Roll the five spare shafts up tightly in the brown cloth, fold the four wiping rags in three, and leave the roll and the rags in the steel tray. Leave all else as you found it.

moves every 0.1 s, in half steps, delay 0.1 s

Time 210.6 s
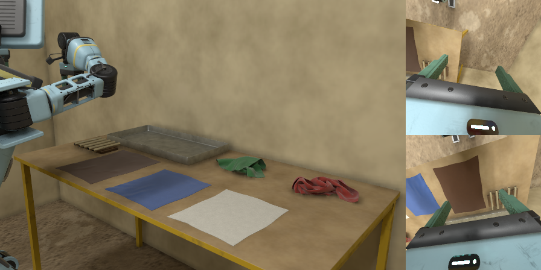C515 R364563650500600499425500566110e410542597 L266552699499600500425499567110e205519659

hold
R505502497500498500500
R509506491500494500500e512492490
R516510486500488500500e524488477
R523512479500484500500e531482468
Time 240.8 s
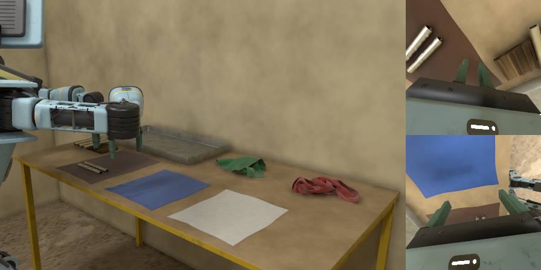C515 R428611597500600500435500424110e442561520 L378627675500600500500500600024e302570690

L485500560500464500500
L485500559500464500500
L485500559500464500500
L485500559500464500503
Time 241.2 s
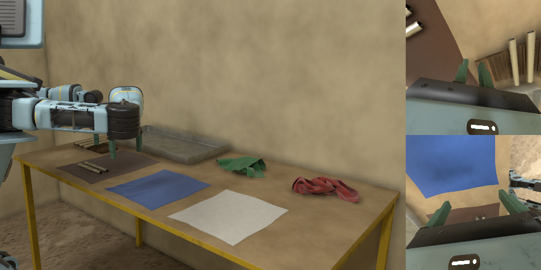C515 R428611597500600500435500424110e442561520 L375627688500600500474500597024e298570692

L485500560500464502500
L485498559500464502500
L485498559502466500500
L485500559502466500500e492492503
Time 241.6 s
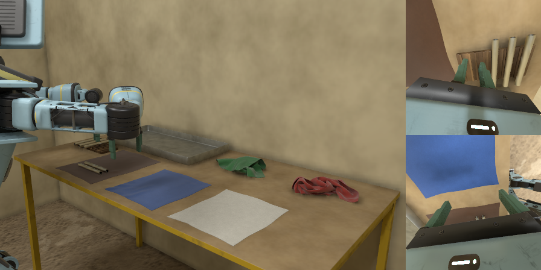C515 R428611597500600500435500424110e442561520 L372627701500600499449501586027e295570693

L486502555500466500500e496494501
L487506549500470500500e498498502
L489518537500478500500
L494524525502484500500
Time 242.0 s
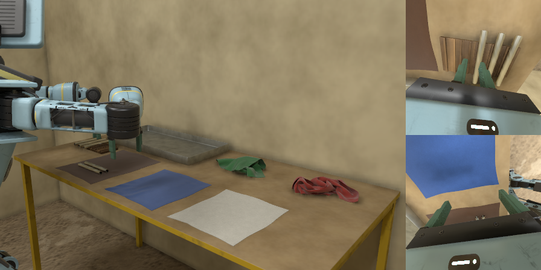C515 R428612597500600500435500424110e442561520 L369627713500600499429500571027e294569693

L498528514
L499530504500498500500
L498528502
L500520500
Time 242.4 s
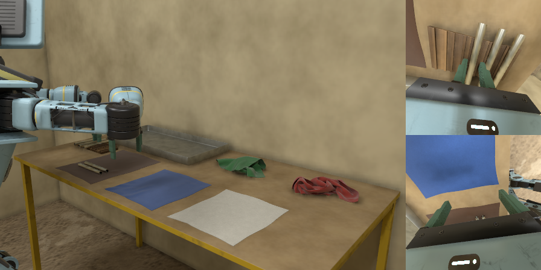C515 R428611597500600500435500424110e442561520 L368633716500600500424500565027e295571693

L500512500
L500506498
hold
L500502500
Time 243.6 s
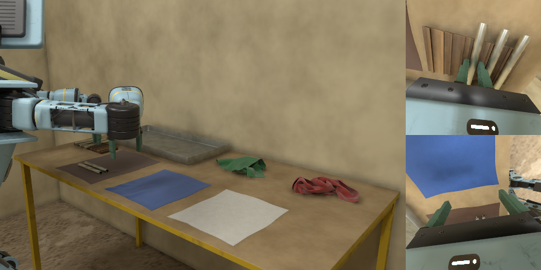C515 R428611597500600500435500424110e442561520 L368636716500600500424500566016e295573692

hold
hold
L500502500500500500492
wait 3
L500494500
L500486498
L502472498
L501464496
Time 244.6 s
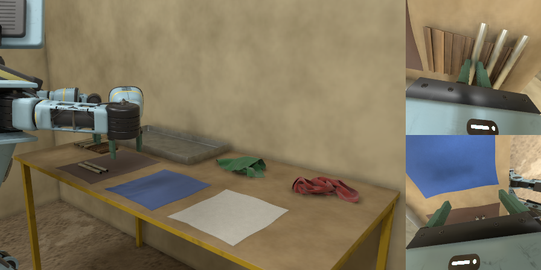C515 R428611597500600500435500424110e442561520 L368634716500600500424500565016e295572693

L501458490500504500500
L505460480500510500500
L511472469500518500500
L514486460500526500500e504486501
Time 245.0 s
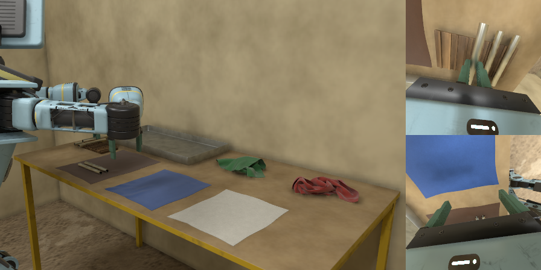C515 R428611597500600500435500424110e442561520 L368627714500600500427500568016e294569694

L517494452500530500500e507494497
L518498448500534500500e509500495
L518504444500536500500e511504496
L518504444500536500500e513502496
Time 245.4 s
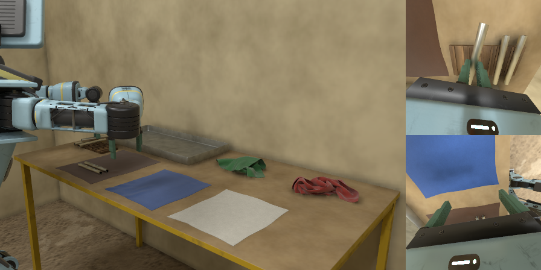C515 R428611597500600500435500424110e442561520 L372625704500600500443500582016e295568693

L520502444498534500500
L520500444498534500500
L518504444500534500500
L518504444500536500500
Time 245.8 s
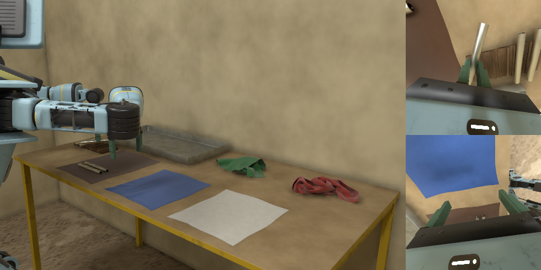C515 R428611597500600500435500424110e442561520 L376626692500600500467500594016e299569692

L518502446500536500500
L518502446500534500500
L518502446500534500500
L518502444500534500500
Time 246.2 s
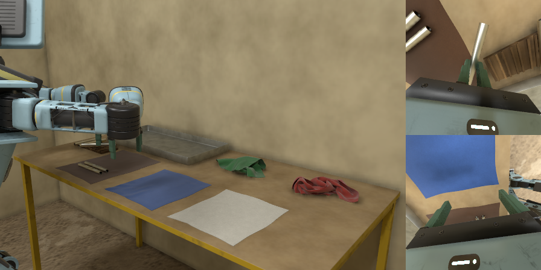C515 R428611597500600500435500424110e442561520 L379627680500600500492500600016e303570690

L518502446500534500500e524496485
L518504444500536500500e527498484
L518502444500536498500e527498484
L518504444498534500500
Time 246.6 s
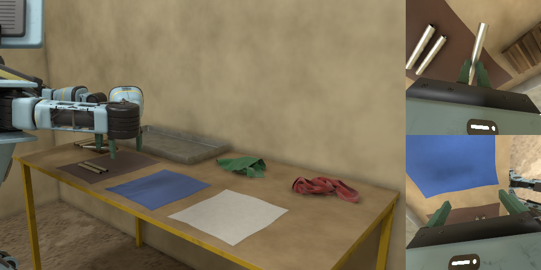C515 R428611597500600500435500424110e442561520 L383627668500600500519500598016e309570686

L520500446498534500500
L518502446500534500500
L518502446500536498500
L518504446500534500500
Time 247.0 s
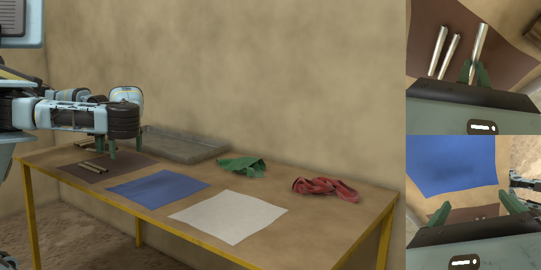C515 R428611597500600500435500424110e442561520 L387628657500600500544500590016e315570682

L515510454500528500500
L511516463500522500500
L507526477500516500500
L504532486500510500500
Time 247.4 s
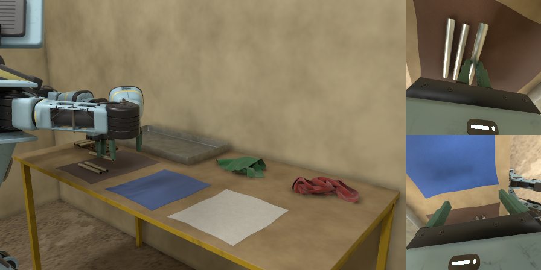C515 R428611597500600500435500424110e442561520 L391630647500600500562500578016e320572677

L501532494
L500528498e500508498
L500520500
L500512502
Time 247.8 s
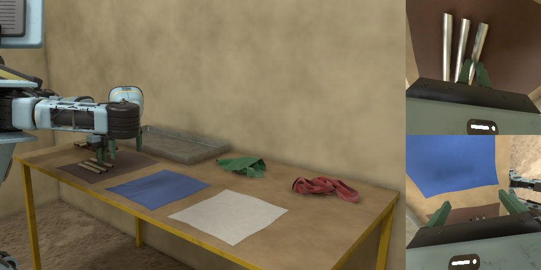C515 R428611597500600500435500424110e442561520 L391637645500600500566500576016e321575676

L500508500
hold
L500502500
hold
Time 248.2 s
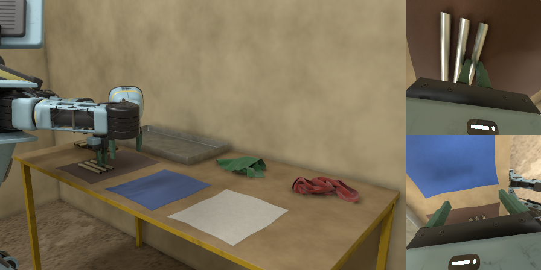C515 R428611597500600500435500424110e442561520 L391639645500600500565500576016e321575675

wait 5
L500502500500500498510
hold
L500498500
L500488500
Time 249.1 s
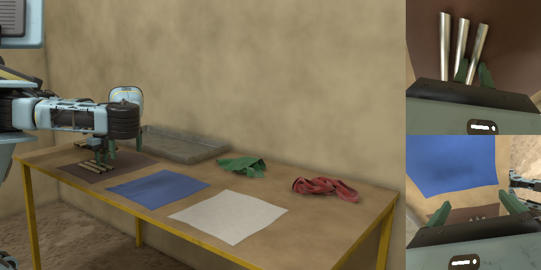C515 R428611597500600500435500424110e442561520 L391639645500600500565500576026e321576676

L500474500
L500462500
L500462500
L500470500500500502495
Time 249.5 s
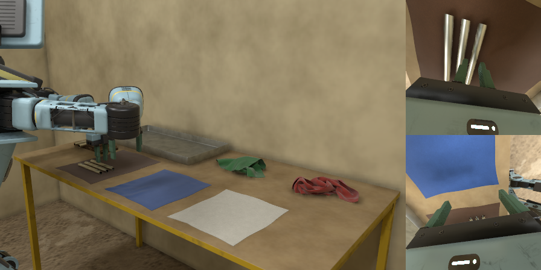C515 R428611597500600500435500424110e442561520 L391633645500600500565499576026e321573676

L500480500
hold
hold
hold
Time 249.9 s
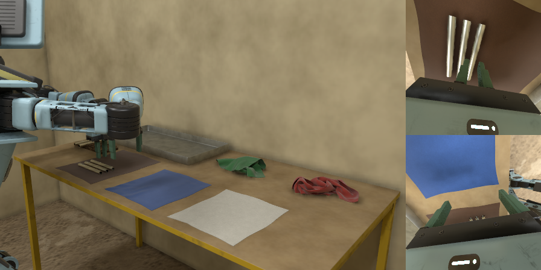C515 R428611597500600500435500424110e442561520 L391630645500600500565500576021e321571677

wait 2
R498502502 L501498506
R497502506 L500494514500496500500
R493504509502500502500 L494490527500490500500
R488508514503500505500 L490490539500484500500
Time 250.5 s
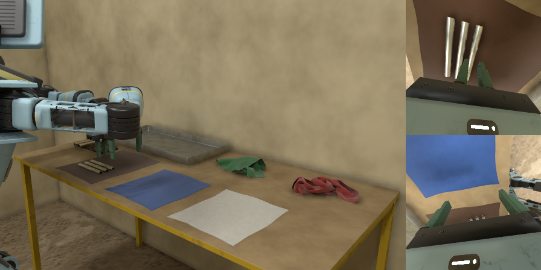C515 R427612597500600500435500424110e442561520 L391629647500600500564500577021e321571677

R483510518505500507500 L485492548500478500500
R481510519507500509500 L480494556500472500500e466492527
R481512521509500509500 L477498559500466500500e464492527
R480512523511500510500 L477498559500464500500
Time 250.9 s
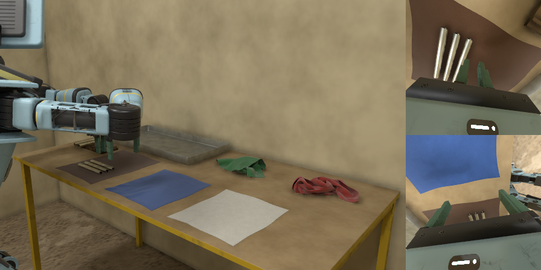C515 R424614601494600505435499424110e442562522 L387627658500600500549500587021e315570682

R481512521510500512500 L475500559500464500500
R481512521508500511500 L475500559500466500503
R481512521509500509500 L475500559500466500500
R481512521511500510500 L475500559500464500500
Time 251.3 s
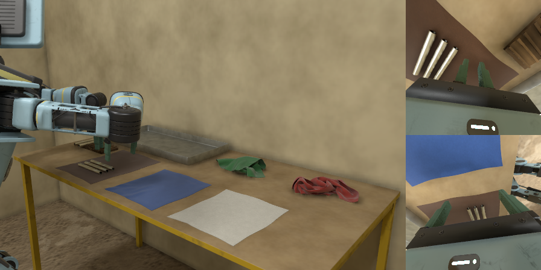C515 R419616606486598511435500424110e442565523 L382627670500600500524500597024e308570687

R481510521510500512500 L475498559500464500500
R481512521508500511497 L475498557500464500500
R481512521509500509500 L475500559500466500500e471492516
R481510521509500509500 L475500559500466500500
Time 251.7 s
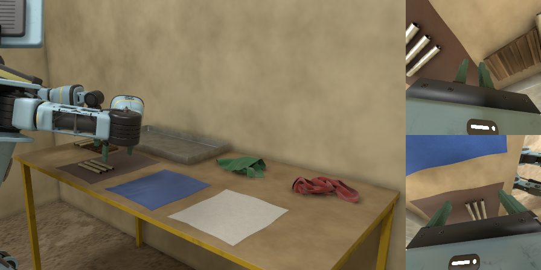C515 R415619611479596518435500424107e442567524 L377627683500600500497500600024e301570690

R481510521510500512500 L475498559500464500500
R481510521510500512500 L475498559500464502500
R481512521509500509500 L475500559500466502500
R481512521509500509497e499506506 L475500557500466500503
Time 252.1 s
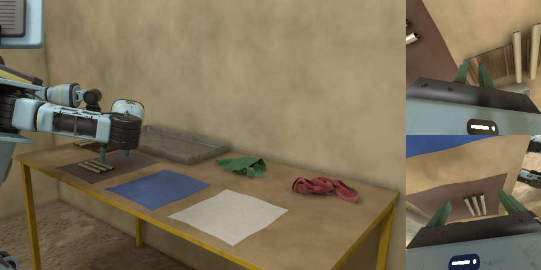C515 R411621615471592525435500424107e441570525 L372627696500600500472500596024e295569693

R481512521508500511500 L475500559502464500500
R481510521508500511500 L475498559502464500500
R481510521511500510500 L475500559500466500500
R483510522511500510500 L475500559500466500500
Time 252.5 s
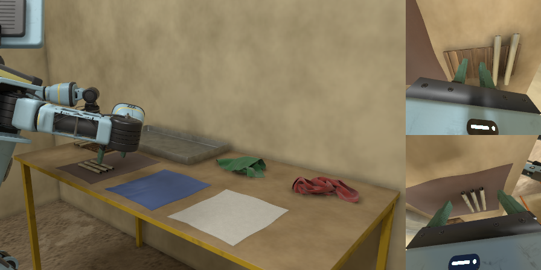C515 R407624620464588530435499424104e441573526 L366627708500600500447500585027e291569695

R481514519509500509500 L478502555500466500500
R481514519507500509500 L478502551500468500500
R481518519507500507500 L482508540500476500500
R481520519505500505500 L488514529502484500500e498498502
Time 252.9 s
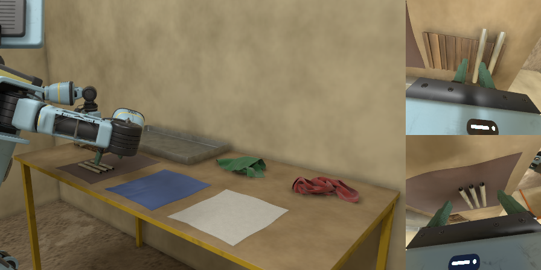C515 R403627624458584536435500424104e441576528 L361627720500600499428500570027e289569695

R482526515 L494520515502490500500
R484530514502500502500 L497522506
R486530512 L500524500
R488528510 L500522500
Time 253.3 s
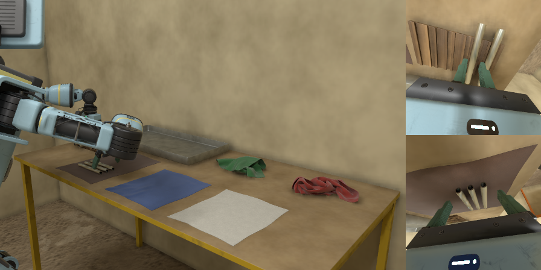C515 R399632628456582537435500424104e440580531 L360631723500600500424500565027e288570695

R493522507 L500516500
R495518503 L500514500
R498514502 L500512500
R500510500 L500510500
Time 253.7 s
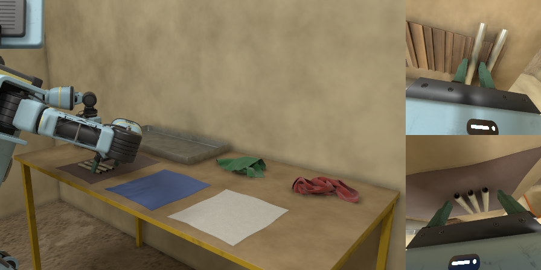C515 R397637629456582537435500424104e439583533 L360635723500600500424500565027e289572695

R500506500 L500506500
R500504500 L500504500
hold
hold
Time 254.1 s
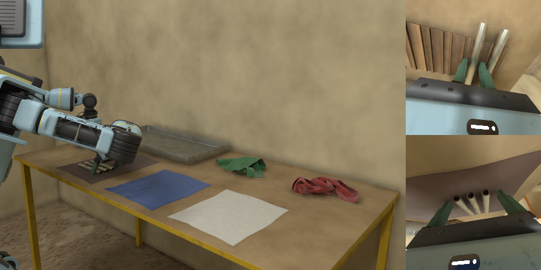C515 R397638629456582538435500424104e439584533 L360636723500600500424500565027e289573695

hold
R498502502 L500500500500500500494
R497504506 L500500500500500500482
R495506509e500496514
R492506513 L500500500500500500484
R492504511
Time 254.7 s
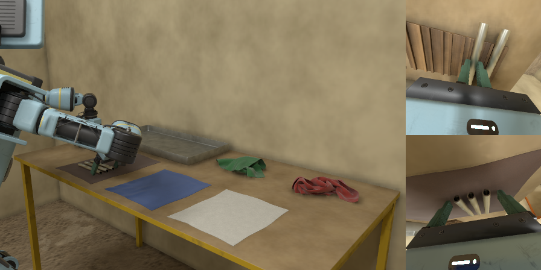C515 R397639630456582537435500424104e438584534 L360636723500600500424500565016e289573695

R495504507
hold
hold
hold
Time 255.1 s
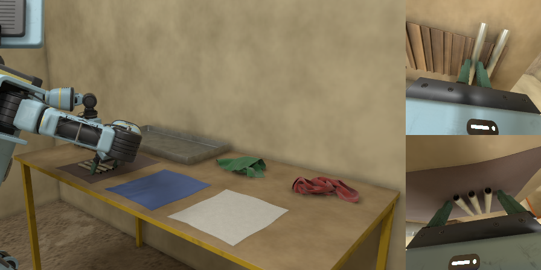C515 R396639632456582537435500424104e438584536 L360636723500600500424500565016e289572694

R500504500500500500490
R500504500500500500490
hold
R500504500500500498503
R500504500500500498490
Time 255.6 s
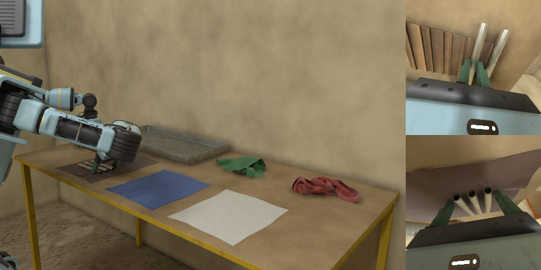C515 R396639632456582538435500424094e438584536 L360636723500600500424500565016e289572694

hold
hold
R500504500500500500500
R500504500500500500490
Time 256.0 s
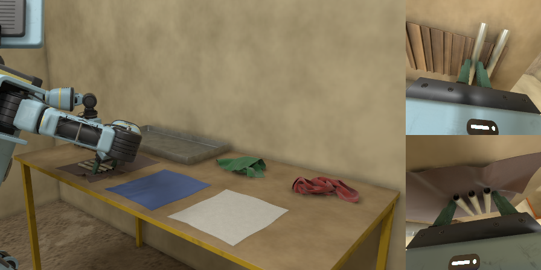C515 R396639632456582537435500424084e438584537 L360636723500600500424500565016e289573694

R500504500500500500490
hold
hold
R500504498500500498497
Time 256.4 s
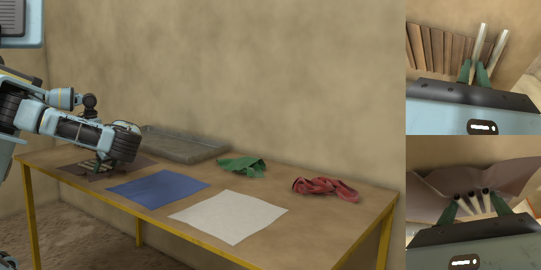C515 R396639632456582538435500424075e438584537 L360636723500600500424500565016e289573695

hold
hold
R500504500500500500495
hold
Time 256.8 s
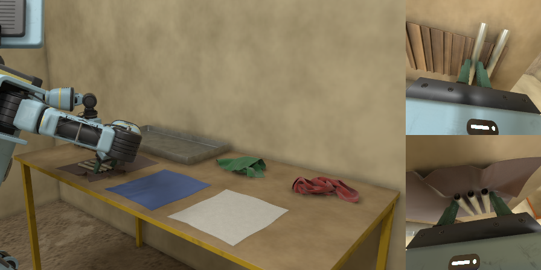C515 R396639632457582538434500425072e438584536 L360636723500600500424500565016e289573695

hold
R500504500500500498497
hold
hold
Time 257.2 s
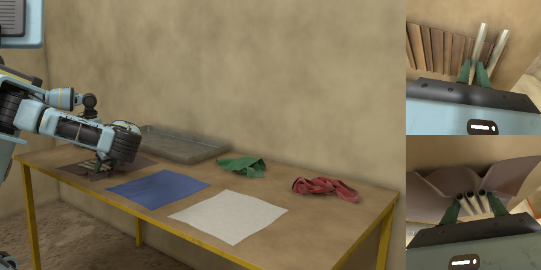C515 R396639632456582538434500425064e438584536 L360636723500600500424500565016e289573695

R500504500500500500496
hold
hold
R500504500500498500496
